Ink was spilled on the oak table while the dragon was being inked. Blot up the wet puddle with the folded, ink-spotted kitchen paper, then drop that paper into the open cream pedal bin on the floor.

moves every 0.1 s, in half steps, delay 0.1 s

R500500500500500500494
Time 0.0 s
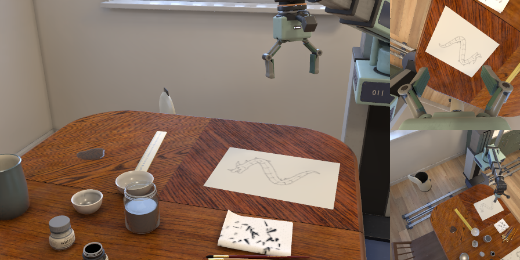C524 R555574492505599487402502478096e570526514

R496508489496504499500
R489518472488508500484
R480532452478516500500
R473542434469520501474
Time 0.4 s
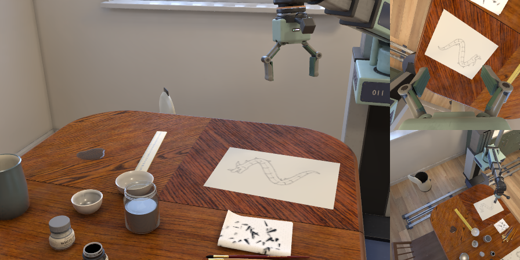C524 R554576489505598483402502481096e569527514

R468550424465524502500
R467554419463526502472
R466556415463528502500
R464558413461528501486
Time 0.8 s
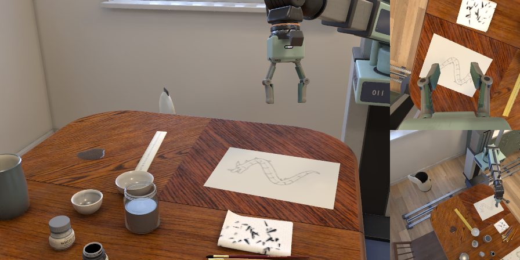C524 R548584477500593464400498494058e567536513

R463566408461528501500
R461572406461526501489
R460580404463526502500
R460586404467524502500
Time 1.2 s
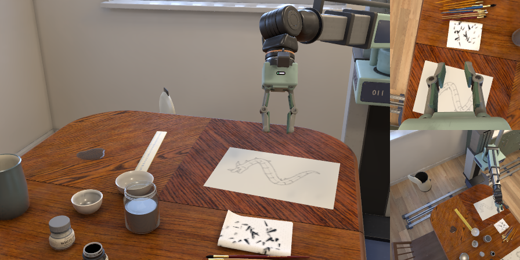C524 R542595462493584446401498510037e565549509

R459592406471520501500
R463596408477516502500
R464598415482512501500
R468596424487510502500
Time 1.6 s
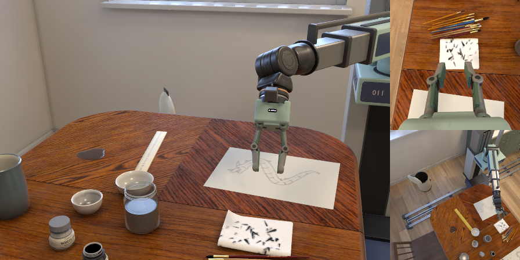C524 R535611446485574435402500521037e562567502

R472586436
R480570450
R487548467
hold
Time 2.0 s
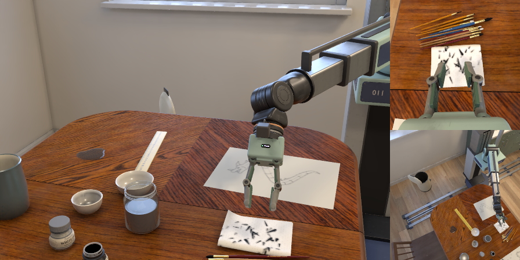C524 R530625436483571432403500525037e559581493

hold
hold
R500500500
R498502500498500500500
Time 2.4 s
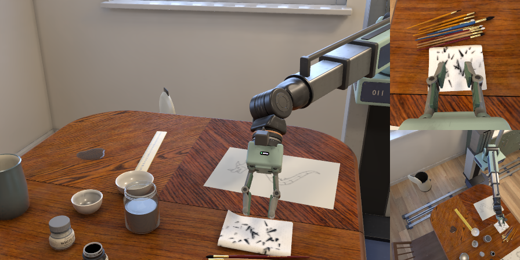C524 R530627435482571432403500525037e558584491

R498506500
R496510499
R496512499
R496512499
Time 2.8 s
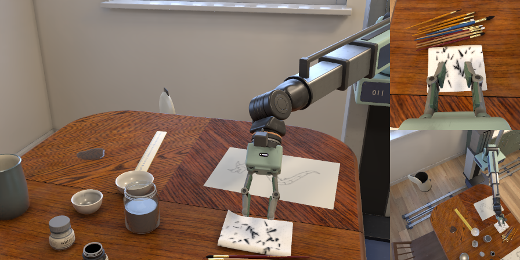C524 R529628435483571431403500525037e557585491

R496514499
R498514500
R498514500
R500512500
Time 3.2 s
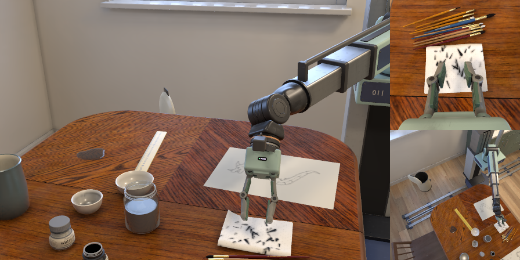C524 R529630435483571431403500525037e557587491

R500512500
R500512500
R500514500
R500514500
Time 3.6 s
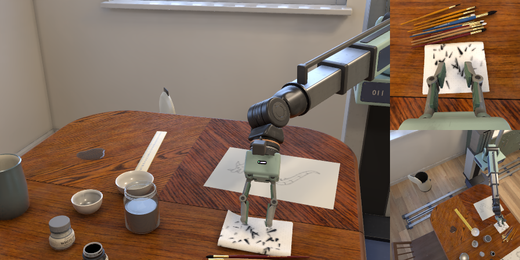C524 R529632435483571431403500525037e557588491

R500514500
R500514500
R500514500
R500514500
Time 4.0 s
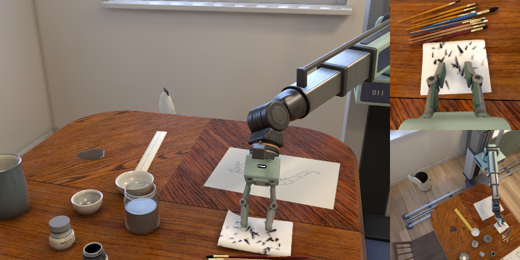C524 R529634435483571431403500525037e557590491

R500500500
R500500500
hold
hold
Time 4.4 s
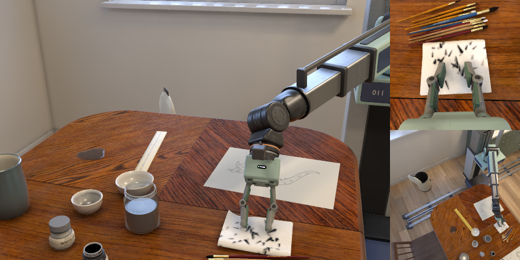C524 R529634435482570431403500525037e557591491

hold
hold
R500500500500500500463
R500502500
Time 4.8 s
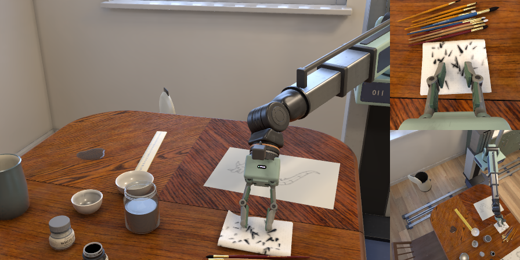C524 R529634435483571431403500525037e557591491

R500504500
hold
hold
R500504500
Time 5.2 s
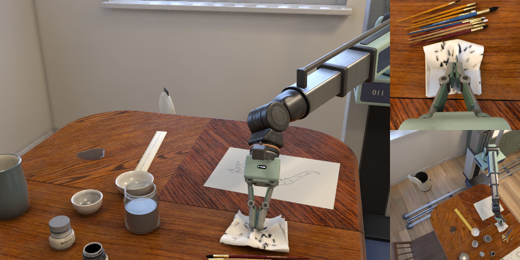C524 R529634435482570431403500525003e557591491

hold
hold
R498476500
R496448501
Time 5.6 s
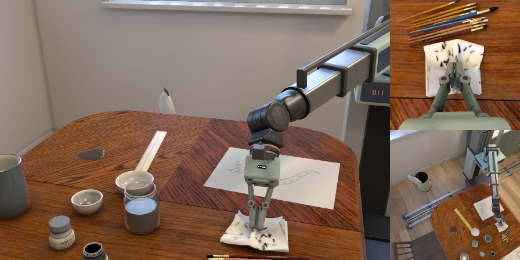C524 R529634435482570431403500525003e557591491

R488412508
R483392515
R472390524
R467402527
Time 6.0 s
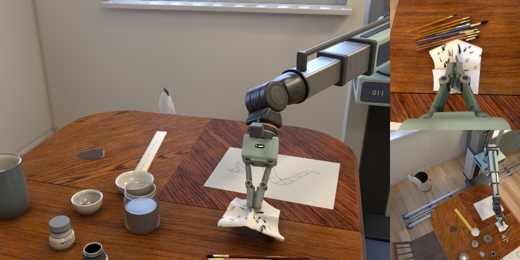C524 R527620436483571431403500525003e556581492

R474436520
R484468511
R495490503
hold
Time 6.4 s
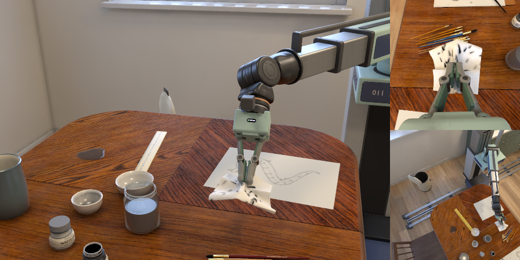C524 R523610439483571431403500525003e552570495

hold
hold
R469498525500506500500
R438496552500514500500
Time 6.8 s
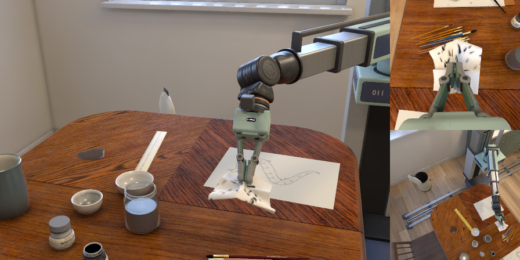C524 R523610440483571431403500525003e552570495

R410496578500520500500
R397494590500524500500
R393494593500526500500
R390494595500526500500
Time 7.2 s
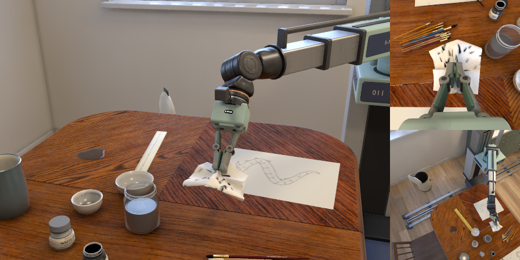C524 R509609452475571434406500535003e544569503

R390494595500526500500
R390494597502526500500
R390494597502526500500
R390494597502526500500
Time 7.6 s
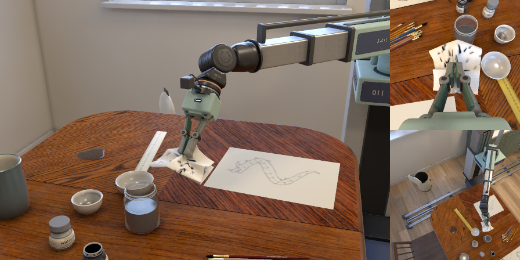C524 R491608468466571438413501549003e533568515

R390494595500526500500
R390494595500526500500
R390494595500526502500
R390494597500526502500
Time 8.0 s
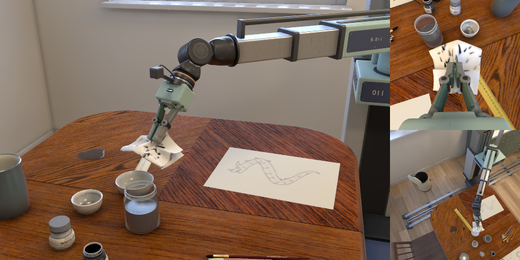C524 R473607485458571444421501561003e521567526

R392494597502526500500
R392494597502526500500
R392498595502526500500
R392506595500526500500
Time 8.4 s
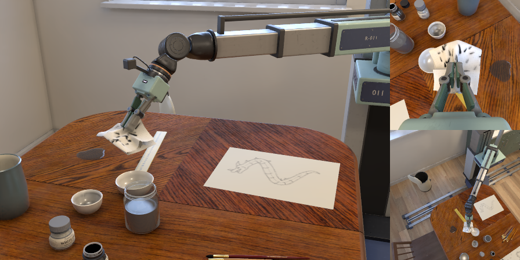C524 R455606501450571451430500572003e509566536

R395526592500524500500
R400546588500522500500
R412574576500518502500
R426594566500514502500
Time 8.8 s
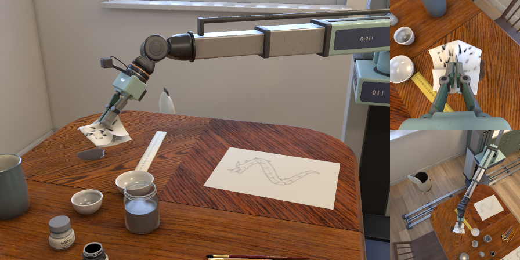C524 R438611516444571458441501580003e495569546

R445608549
R459606538502506500500
R476590522
R485568516
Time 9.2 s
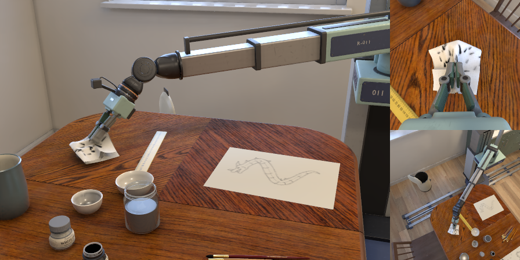C524 R429628525441571461445500583003e487584553

R492540509500500500500
hold
hold
hold
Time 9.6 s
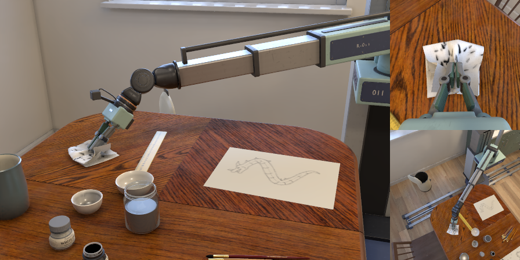C524 R427634526441571461445500583003e485591554

hold
hold
R501504494
R503504480
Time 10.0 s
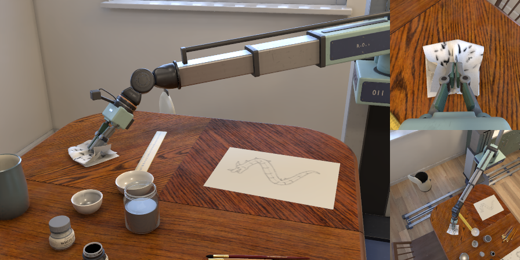C524 R427634526441570461445500583003e485591554

R503504468
R498504465
R487506471
R475506481
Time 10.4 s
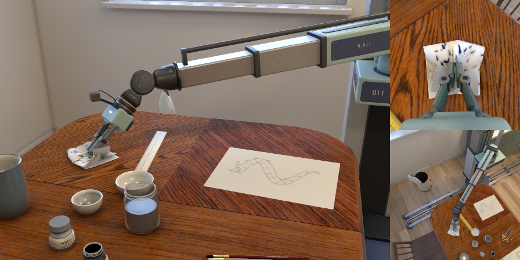C524 R427634523441571461445500584003e485591551

R467506490
R461506501
R457506513
R457506527
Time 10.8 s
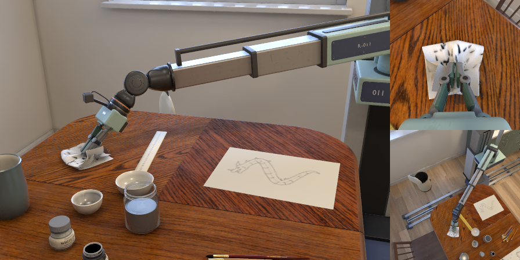C524 R423634521441571461445500583003e481592549

R461506538
R473506548
R489506553
R505506552
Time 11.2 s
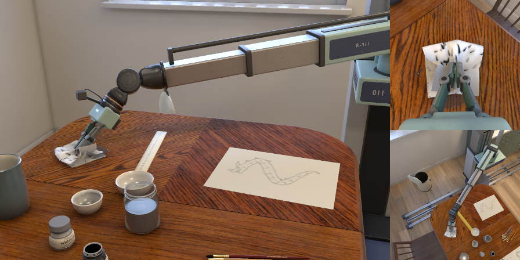C524 R417634527441570460445501583003e475592554

R518506550
R529506544
R537506535
R545506524
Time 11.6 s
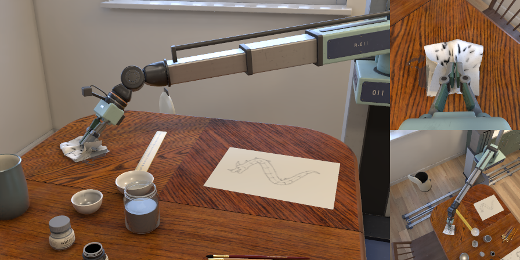C524 R420634535441570460445500583003e477592561

R551506513
R555506501
R557506489
R555506477
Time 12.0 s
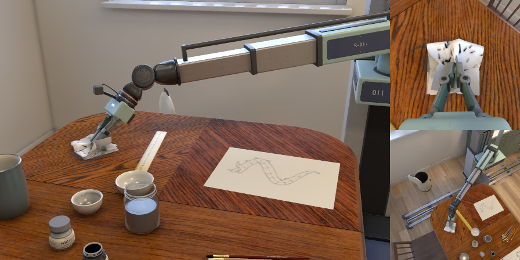C524 R428634537440570461445500584003e485592564

R550506466
R544506457
R535506449
R526506444
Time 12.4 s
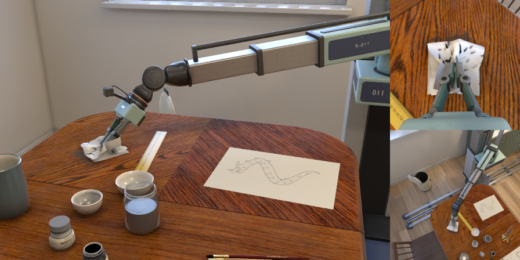C524 R435634532440570461445500584003e493592560

R514506440
R504506440
R492506442
R481506446
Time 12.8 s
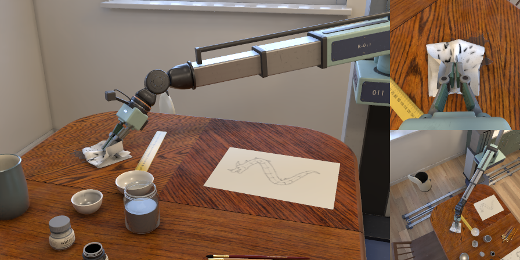C524 R437634523441571461445500584003e495591552

R470506450
R460506461
R452506472
R446506485
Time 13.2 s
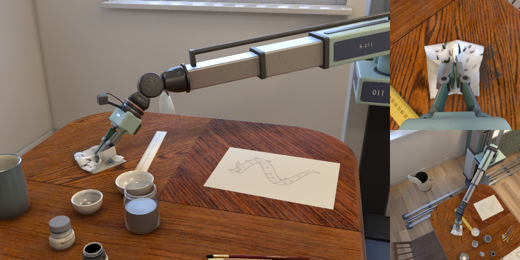C524 R433634516441571461445500583003e491591546

R444506496
R442506508
R444506519
R448506532
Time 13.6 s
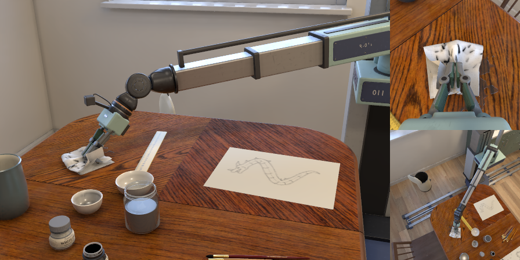C524 R424634516441571461445500583003e483592545

R454506543
R463506550
R472506554
R484506558
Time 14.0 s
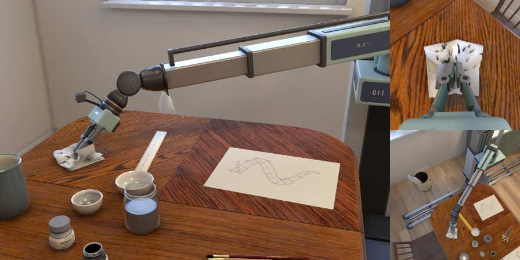C524 R418634523441570460445501583003e476592550

R496506560
R508506558
R519506554
R531506546
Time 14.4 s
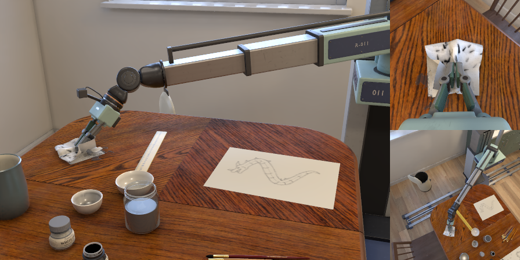C524 R417634532441570460445500583003e475592558

R541506535
R549506525
R554506515
R557506502
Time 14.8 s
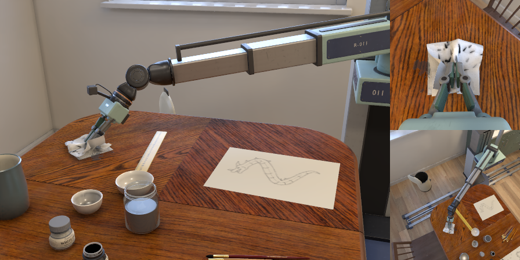C524 R423634537440570461445500584003e481592564

R559506490
R557506475
R553506464
R547506453
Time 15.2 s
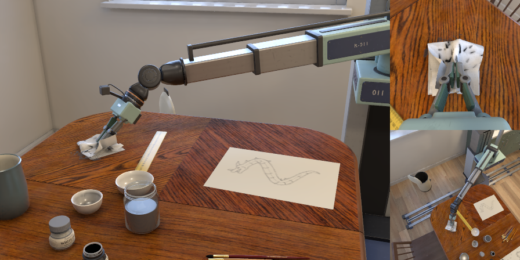C524 R432634536440570461445500584003e489592563

R538506446
R526506442
R515506438
R503506436
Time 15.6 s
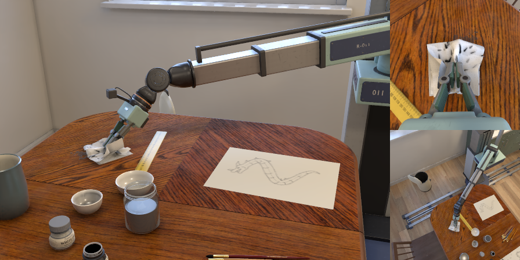C524 R438634528440570461445500584003e495591557

R492506438
R479506444
R474506453
R477506468
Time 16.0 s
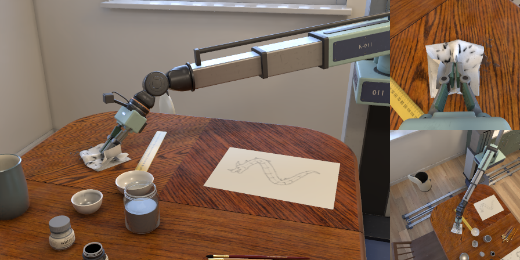C524 R436634519441571461445500583003e495591548

hold
hold
hold
hold
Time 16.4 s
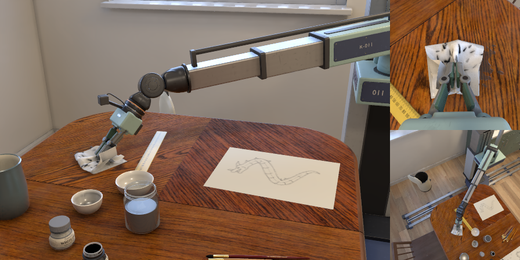C524 R434634516441571461445500583003e492591545

R495506493
R486508487
R476508486
R465506492
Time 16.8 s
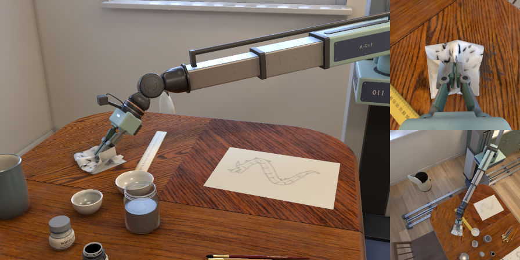C524 R434634516441571461445500583003e491591545

R462506508
R466508531
R477508551
R488506569
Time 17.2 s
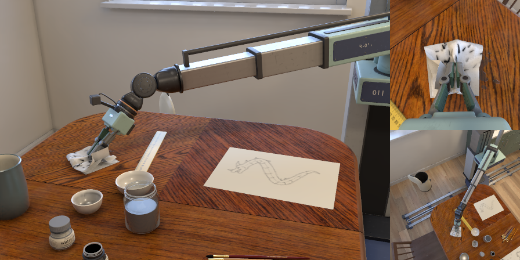C524 R429634517441570460445501583003e486592545

R498506581
R502506585
R500508581
R490506569
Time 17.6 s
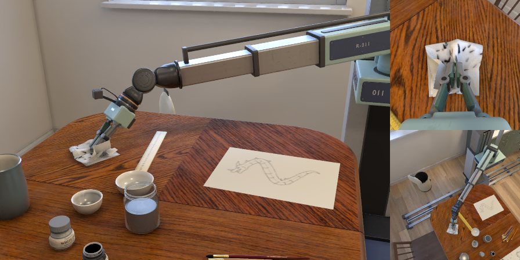C524 R428634530441570460445500583003e486592556

R481506554
R466506533
R455506513
R446506493
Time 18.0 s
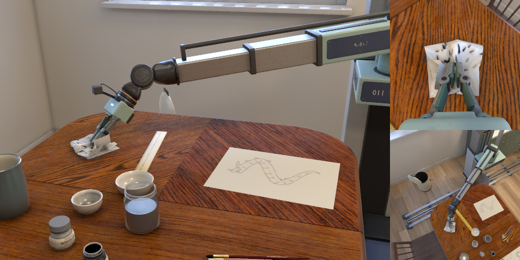C524 R425634538441570460445501583003e484592564

R447506477
R456506462
R471506454
R494506454
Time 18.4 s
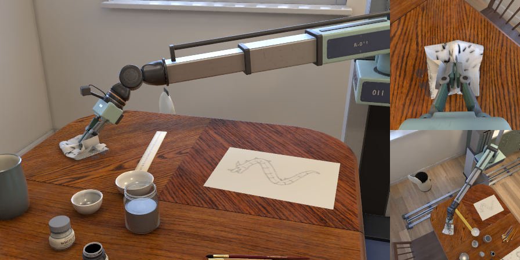C524 R418634535441571461445500583003e476592562

R516506454
R542506458
R561506462
R577506466
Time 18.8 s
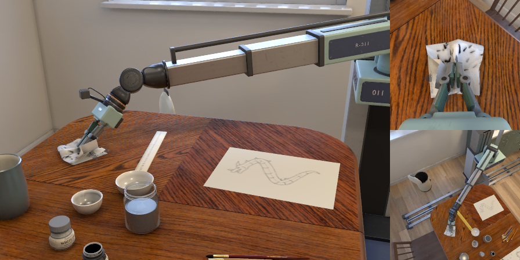C524 R420634528440570461445500584003e477592556

R581506467
R575506466
R563506466
R541506460
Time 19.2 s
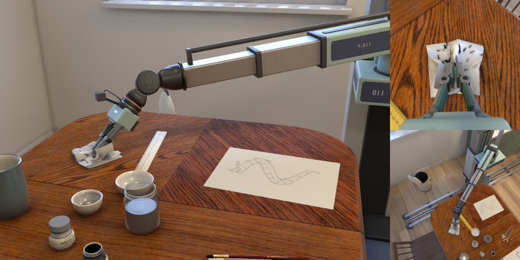C524 R432634523440570461445500584003e489592552

R522506455
R496506453
R476506453
R458506458
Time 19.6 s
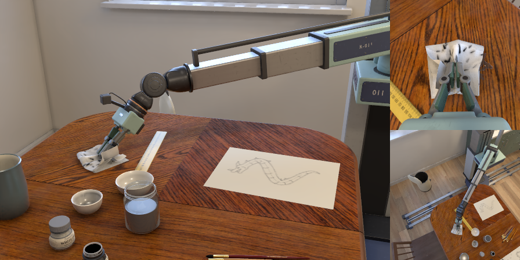C524 R435634517441570461445500584003e493592546

R450506469
R449506487
R454506508
R464506532
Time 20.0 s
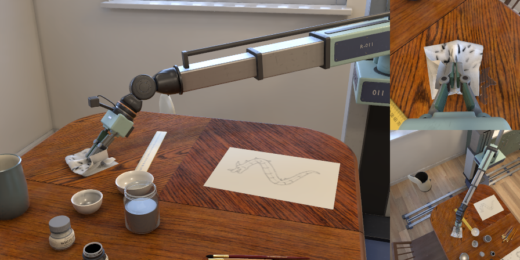C524 R428634513441571461445500583003e486591542

R477506551
R490506569
R498506581
R502506585
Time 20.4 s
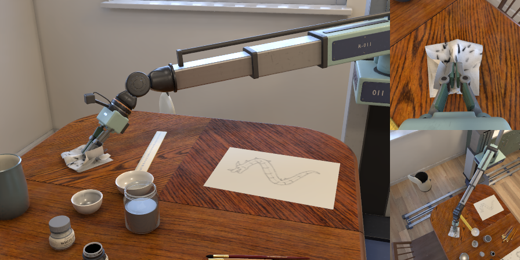C524 R425634521441570460445500583003e482592548

R498506581
R490506569
R481508554
R466506533
